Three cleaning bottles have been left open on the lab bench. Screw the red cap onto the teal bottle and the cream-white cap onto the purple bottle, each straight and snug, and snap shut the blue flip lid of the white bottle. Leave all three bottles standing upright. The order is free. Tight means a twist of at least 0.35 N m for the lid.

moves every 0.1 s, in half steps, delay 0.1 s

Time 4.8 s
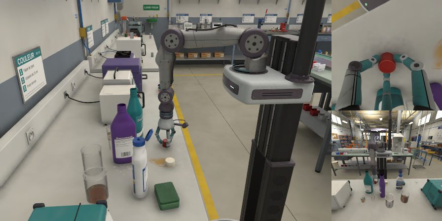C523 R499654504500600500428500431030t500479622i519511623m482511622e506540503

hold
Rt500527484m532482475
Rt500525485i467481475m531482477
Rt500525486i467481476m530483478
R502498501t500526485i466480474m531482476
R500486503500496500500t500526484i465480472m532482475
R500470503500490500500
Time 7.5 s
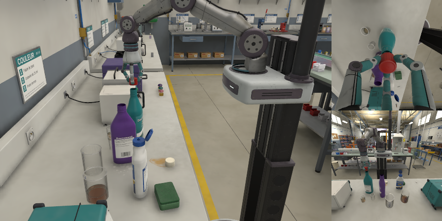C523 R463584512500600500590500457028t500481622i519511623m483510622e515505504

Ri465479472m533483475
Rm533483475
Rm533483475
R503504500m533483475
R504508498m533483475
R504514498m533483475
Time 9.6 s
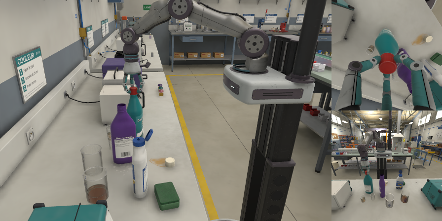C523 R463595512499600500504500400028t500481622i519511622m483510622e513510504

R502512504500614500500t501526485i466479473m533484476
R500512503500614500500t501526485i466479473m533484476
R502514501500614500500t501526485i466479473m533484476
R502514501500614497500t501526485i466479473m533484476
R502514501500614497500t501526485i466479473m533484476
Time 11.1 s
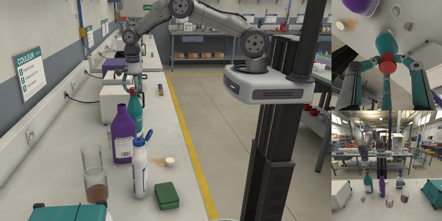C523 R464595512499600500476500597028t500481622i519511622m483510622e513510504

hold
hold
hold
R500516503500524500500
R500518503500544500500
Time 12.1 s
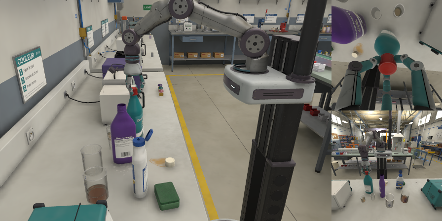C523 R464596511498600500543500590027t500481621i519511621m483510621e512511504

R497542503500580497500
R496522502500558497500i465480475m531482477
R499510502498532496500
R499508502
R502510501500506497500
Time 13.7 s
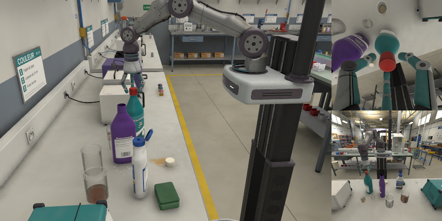C523 R463593511499600500575501566065t500461623i534520623m466519623e514506503

R525452479507458523500m499501500
R536452468511442534500
R546462455517426542500
R553476447525418546500
R557494443531414548500
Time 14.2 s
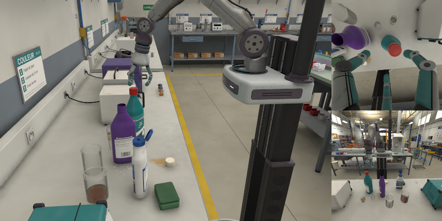C523 R470582503471596503535508593074t500457623i538522623m462522623e530486497

R558510441536414547500
R555528442540414540500
R552540442543414530500
R549552442549412516500
R548560444552410503500
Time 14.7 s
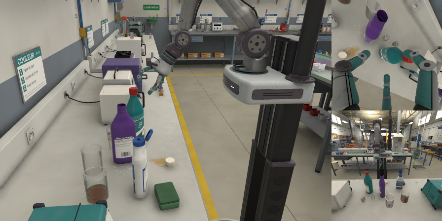C523 R484587489439579498463474589073t500457623i538522623m462522623e529486490

R544568446554408497500
R541576449555406493500
R541580453554404490500
R537582458551404487500
R533584462549404481500
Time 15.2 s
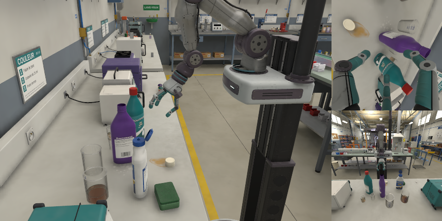C523 R494605476448585490415450514073t500457623i538522623m462522623e518502480

R526586467546404475500
R523588472542404470500
R520590475538404466500
R515590481530408465500
R511586486524418468500
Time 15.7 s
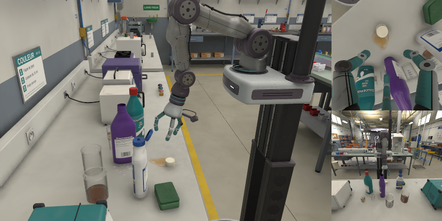C523 R501629468479597494432480429073t500457623i538522623m462522623e512518471

R508576491515436471500
R505562494509456479500
R504542498504476488500
R503524503502490494500
hold
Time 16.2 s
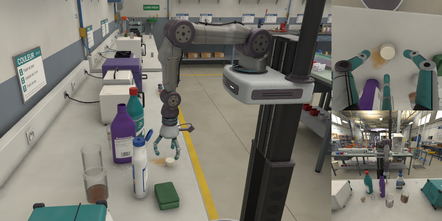C523 R502645466499600500466500406073t500457623i538522623m462522623e510532469

hold
R502498501
hold
R502502501t500506500i495497499m505497500
R503518500t500512500i490494499m511494500
R503534497500498500500t500512500i490494500
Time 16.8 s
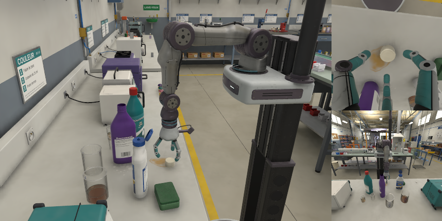C523 R503647466500600500466500406065t500462623i534520623m466520623e510533469

R503542497t500512500i490494500m510494500
R500538500t500512500i490494500m510494500
R502524501t500510500i490494500m509495500
Rt500507498i490494497m510494497
R503500503t500516493i479488490m521488490
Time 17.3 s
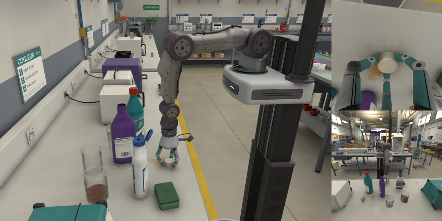C523 R503655465500600500467500406036t500477623i522513623m479512623e509541468

Rt500524487i470483480m529483480
Rt500525486i469482478m530483479
Ri468482478m530483479
Rt500525486i468481477m530483479
Ri467481476m531482478
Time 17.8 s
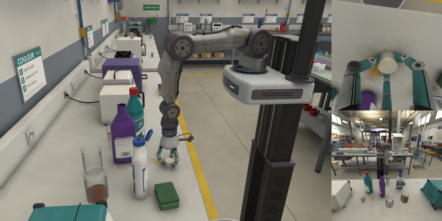C523 R503655465500600500467500406032t500479622i521512622m481511622e509541468

Rt500525486i467480475m531482477
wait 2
R500486503500496500500
R500470503500490500500
R497442503500476500500
R492416504500460500500
R483394505500442500500
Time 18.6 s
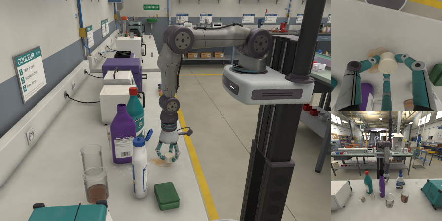C523 R502644465500600500483500401032t500479622i521512622m481511622e510530469

R478382505500430500500
R470378509500422500500
R461378510498420499500
R450382511500420497500
R440386513498422499500
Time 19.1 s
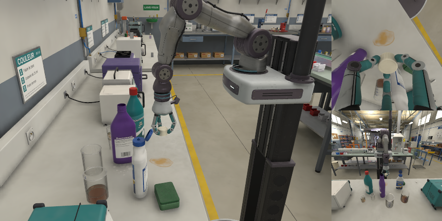C523 R493614467500600500547500412032t500479622i521512622m481511622e517505474

R431394516500422500500
R422400517500422500500
R414414518500424500500
R408430518500428500500
R408452518500438500500
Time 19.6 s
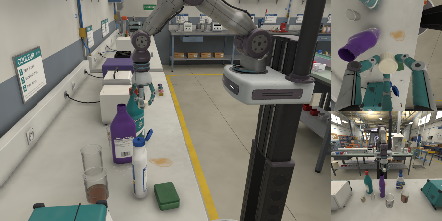C523 R473591471500600500592500460032t500479622i521512622m481511622e518500480

R414472518500450500500
R433492516500466500500
R452504512499480502500
R471508507
R485506506499498502500
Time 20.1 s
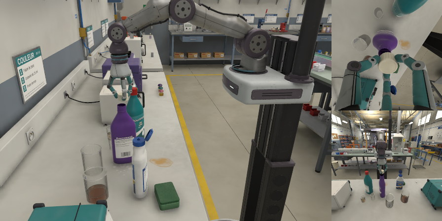C523 R457588474500600500599500486032t500479622i521512622m481511622e511514482

hold
R500500503i467480474m531483478
hold
hold
R503504503
R504510501
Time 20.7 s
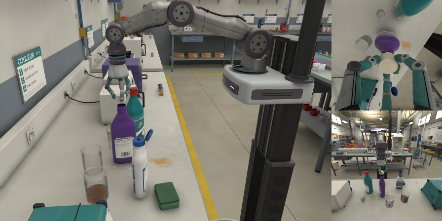C523 R456589474500600500599500486032t500479622i521512622m481511622e510515482

R504516501i467480475m531483478
R503520500500498500500i467480475m531483478
R503530503i467480475m531483478
R503538503i467480474
R503534503i468480475
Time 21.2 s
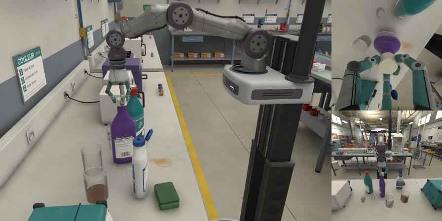C523 R456594473500600500599500487032t500479622i521512621m480511622e510518482

R502532504t500526485i468482479m532482476
R500532503i469482481
R500534503500504500500
R499532502500524500500
R496512505500548500500t500525486i467481478m531482477
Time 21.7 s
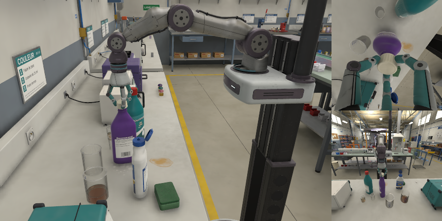C523 R456598473499600500599501485032t500479621i522513621m481511621e509520482

R502508504500576500500t500524487i465480475m530483479
R502510504500598500500
R500510503501610498500
R499510504500614497500
R502510504501614498500
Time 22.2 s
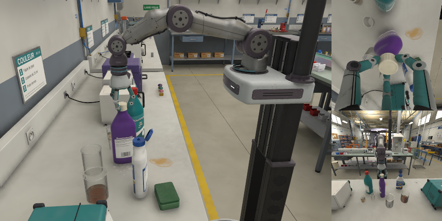C523 R456598474499600500561500421032t500479621i522513621m481511621e509520482

R502510504501614498500
R500512503501614498500
R500512503501614498500
R503512503501614498500
R502512501501614498500
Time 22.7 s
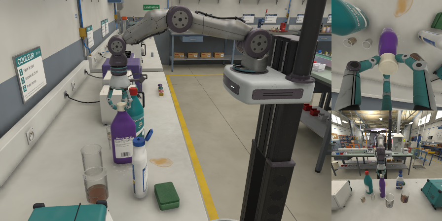C523 R457599474499600500468500405032t500479621i522513621m481511621e509520482

R500512503501614498500i466480474m530484480
R500512503500614500500
R499514502500614500500
R500514500501614498500
R499514502501614498500
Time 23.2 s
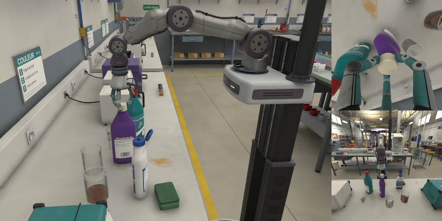C523 R457599474499600500403499475032t500479621i522512621m481511621e509520482

R499514502500614500500i467481477m531482478
R499514502500614500500
R499514502500614500500
R497514503500612500500
R496516502500606500500
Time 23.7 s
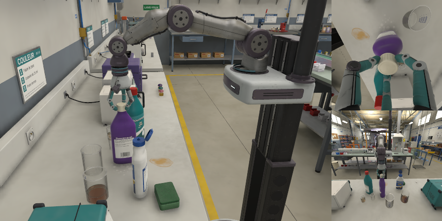C523 R457599474500600500426500567032t500479621i522512621m481511621e509519482

R497516503500570500500
hold
R497514503
hold
R497516503500506500500
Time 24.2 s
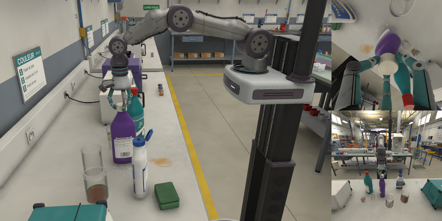C523 R457599473499600500458500591032t500479621i522512621m481511621e509520482

R497516503500524500500
R497518503501542498500
R497518503500548497500
R497522503500548500500
R497534503500562500500
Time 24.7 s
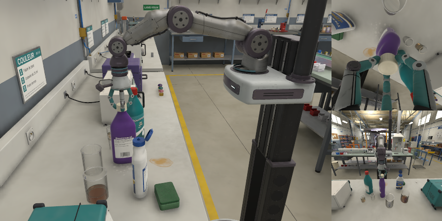C523 R457599473500600500483500599032t500479621i522513621m481511621e509520482

R497548503500578500500
R497550503500586497500
R497542503500580497500
R499522502501556496500
R492504501500498500500m529483480
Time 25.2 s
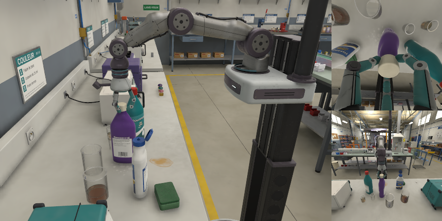C523 R457601473498600500544501590031t500480620i523513621m482511620e508522482

hold
R496508502500488500500
hold
hold
R500512503500502497500
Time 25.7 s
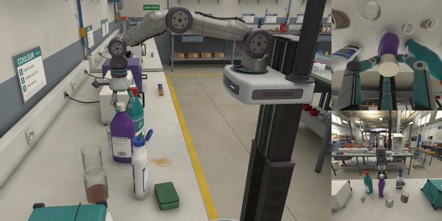C523 R456600473498600500539501592032t500480620i522513621m482511620e509521482

R501514506501504496500
R501514506500508497500
R500518503500512497500
R497532500501524498500
R497546500501538498500
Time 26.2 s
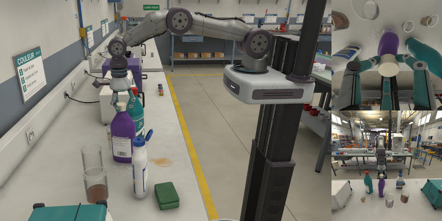C523 R457600474500600500545500589032t500480620i522513621m482511620e508522482

R497546503501554498500
R497542503501560496500
R489504501500492500500
R490504500
hold
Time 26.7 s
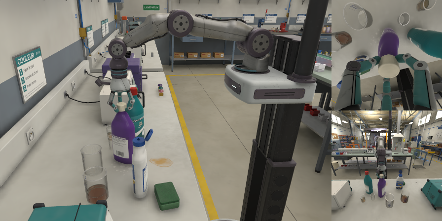C523 R456600473498600500560501580032t500480620i522513621m481511620e508523482

hold
hold
hold
hold
R502504504501502496500t500516493i476486489m521488489
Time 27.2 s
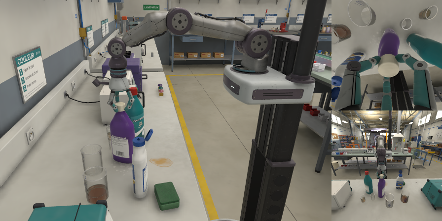C523 R455600473498600500558501581032t500480620i522513621m481511620e509522482

R507498508t500504499i494496499m506497499
R505494507501500496500t500499500i501500500m499500500
R505490504t500497500i502501500m498501500
R503486503500500500500t500493500i505503500m494503500
R504480501t500478501i516509501m482510501
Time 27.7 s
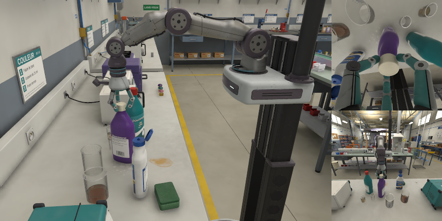C523 R456599474501600500559499581037t500477621i525514622m479512621e509521482

R506472499499496507500t500480502i518511501m482510502
R508466496499490514500i511506501m487508502
R513462490496484527500i503502500
R521462484495476537500t500498500m498501500
R526468477496470546500
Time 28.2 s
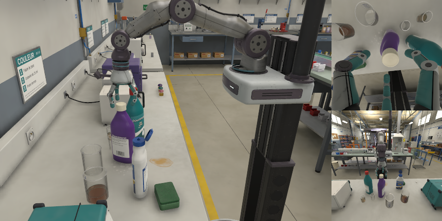C523 R457592472487599498551509585076t500456623i540523623m462522623e516504482

R529474474497468549500
R530480473498468553500
R531482468501466552500
R537484458505458548500
R546486447513448544500
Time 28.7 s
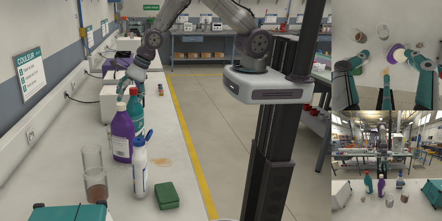C523 R463585464448584487516524596076t500455623i539523623m461522623e527490479

R558492428524436537500
R565500413532426531500
R567512408538422526500
R566524412538424523500
R555532426531438520500
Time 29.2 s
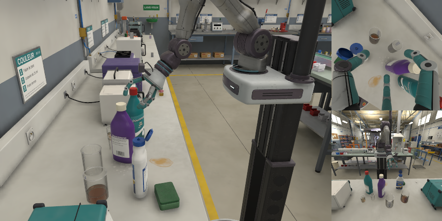C523 R478585444438572471454496589076t500455623i539523623m461522623e531490468

R541534446521454515500
R526528467512472507500
R514520483506486502500
R505510494502494501500
R503504500
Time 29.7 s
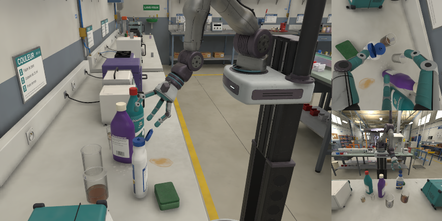C523 R485592434441572463432479570076t500455623i539523623m461522623e530495462

hold
hold
R500512503
R497524503
R490530502500502500500
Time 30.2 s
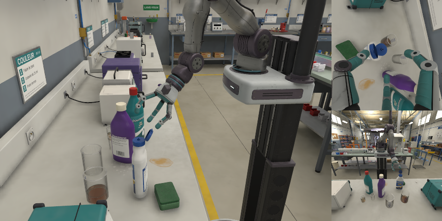C523 R486594433441572463431479569076t500455623i539523623m461522623e528497461

R482524506
R472508506500504500500
R467492506500506500500
R462488508499506502500
R460492509499506502500
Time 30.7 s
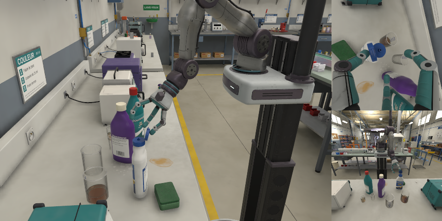C523 R479596433440572465433479571076t500455623i539523623m461522623e526500462

R460506509500506500500
R462516508
R471522507500504500500
R481522505
R491518505
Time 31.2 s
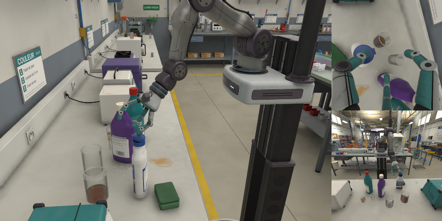C523 R470600434438572468436479574076t500455623i539523623m461522623e522505462

R498514506
Rt500498501
Rt500497501
R491504511t500495501
R493494512t500494501
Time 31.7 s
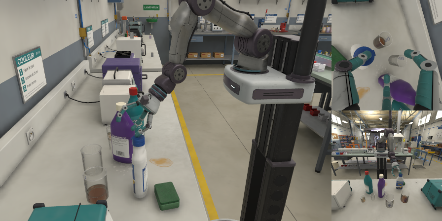C523 R471600433438571467437480575073t500460622i539523623m461522623e522505462

R493474512t500493501
R498448512
R510420516t500501500
R525406520501500498500
R532404524
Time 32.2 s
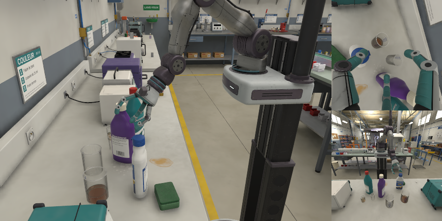C523 R471589435438572468437479574077t500453623i539523623m461522623e529493466

R535414523503500497500
R531436520
R521460515501500496500
R511482509
hold
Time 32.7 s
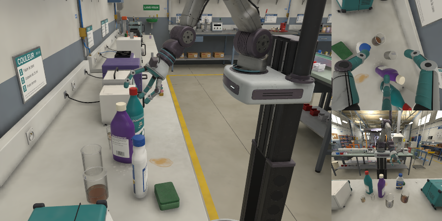C523 R478572439440574469436480574076t500455623i539523623m461522623e540481472

R499498504500500500500
hold
hold
hold
hold
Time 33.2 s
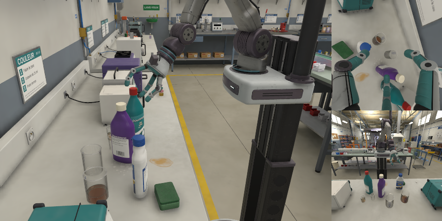C523 R478572439440574469436480574076t500455623i539523623m461522623e540481472

hold
hold
hold
hold
hold
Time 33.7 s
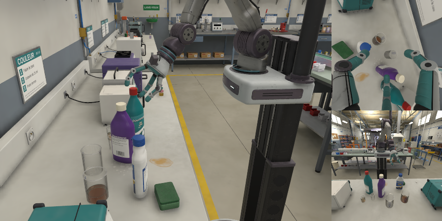C523 R478572439440574469436480574076t500455623i539523623m461522623e540481472

done
